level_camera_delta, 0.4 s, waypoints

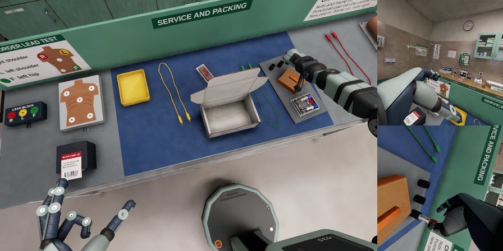R 450 692 527, 50 65 57, -75 0 66, 16, tips 12 19 104, 13 60 105, 6 37 63, -8 34 55. L -141 282 -22, 15 42 90, 91 29 -29, 81, tips 13 11 103, 20 -89 104, 5 -89 105, -8 -33 56. Base. Camera 779, -2 95 30, 100 2 0

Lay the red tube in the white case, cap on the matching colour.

R500502504503499496499t500500500i500500500m500500500r500500500 L501500499500500500500t500500500i500500500m500500500r500500500 B500500500
